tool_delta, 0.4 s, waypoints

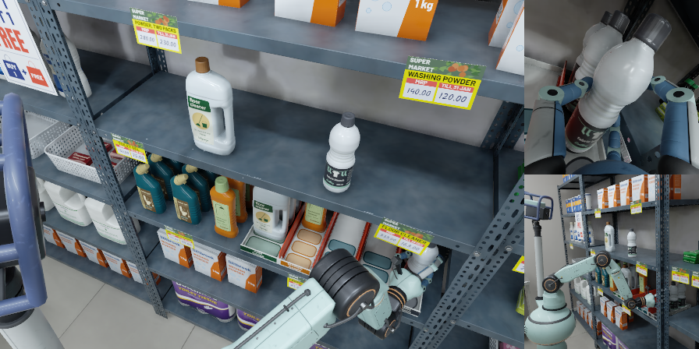R 473 949 630, 70 0 71, 71 0 -70, 77, tips 0 -37 148, 41 31 147, -40 31 147. Base. Camera 1071, 0 69 72, 100 0 0

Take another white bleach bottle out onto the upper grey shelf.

R506500500500500500485t500528490i489485498m510485498 B500500500
